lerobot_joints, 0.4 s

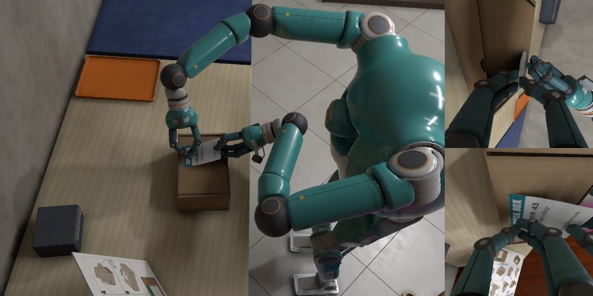R joints 107 33 -93 55 -46 69 27, 574 16 117, -17 45 -88, -98 -14 12, 0, tips 0 -5 145, 12 4 146, -12 4 146. L joints 85 32 -81 125 13 -106 -75, 482 4 126, 86 -1 -52, 52 5 86, 0, tips 0 7 145, 12 -6 146, -12 -6 146. Torso joints 451. Base. Camera 520 757 1171, -4 -59 -81, -100 0 4
{"right_j1.pos": 106.8, "right_j2.pos": 32.7, "right_j3.pos": -93.2, "right_j4.pos": 54.7, "right_j5.pos": -46.2, "right_j6.pos": 68.5, "right_j7.pos": 27.4, "right_grip.pos": 0, "right_thumb_x.pos": 0.0, "right_thumb_y.pos": -5.1, "right_thumb_z.pos": 145.1, "right_index_x.pos": 11.5, "right_index_y.pos": 3.8, "right_index_z.pos": 146.2, "right_middle_x.pos": -11.5, "right_middle_y.pos": 3.7, "right_middle_z.pos": 146.4, "left_j1.pos": 85.2, "left_j2.pos": 31.9, "left_j3.pos": -80.7, "left_j4.pos": 124.6, "left_j5.pos": 12.9, "left_j6.pos": -106.0, "left_j7.pos": -75.0, "left_grip.pos": 0, "left_thumb_x.pos": 0.0, "left_thumb_y.pos": 6.8, "left_thumb_z.pos": 144.7, "left_index_x.pos": 11.5, "left_index_y.pos": -5.6, "left_index_z.pos": 146.1, "left_middle_x.pos": -11.5, "left_middle_y.pos": -6.0, "left_middle_z.pos": 146.2, "t1.pos": 451.5, "forward.pos": 0.0, "left.pos": 0.0, "turn_left.pos": 0.0}

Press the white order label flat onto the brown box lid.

{"right_j1.pos": 106.8, "right_j2.pos": 32.5, "right_j3.pos": -93.4, "right_j4.pos": 54.8, "right_j5.pos": -46.6, "right_j6.pos": 67.8, "right_j7.pos": 27.6, "right_grip.pos": 0, "right_thumb_x.pos": 0.0, "right_thumb_y.pos": -3.1, "right_thumb_z.pos": 144.3, "right_index_x.pos": 11.5, "right_index_y.pos": 2.0, "right_index_z.pos": 145.5, "right_middle_x.pos": -11.5, "right_middle_y.pos": 2.0, "right_middle_z.pos": 145.7, "left_j1.pos": 85.2, "left_j2.pos": 31.9, "left_j3.pos": -80.8, "left_j4.pos": 124.6, "left_j5.pos": 12.8, "left_j6.pos": -106.0, "left_j7.pos": -75.0, "left_grip.pos": 0, "left_thumb_x.pos": 0.0, "left_thumb_y.pos": -4.3, "left_thumb_z.pos": 139.4, "left_index_x.pos": 11.5, "left_index_y.pos": 3.3, "left_index_z.pos": 142.2, "left_middle_x.pos": -11.5, "left_middle_y.pos": 2.1, "left_middle_z.pos": 142.9, "t1.pos": 451.6, "forward.pos": -0.1, "left.pos": 0.0, "turn_left.pos": 0.0}
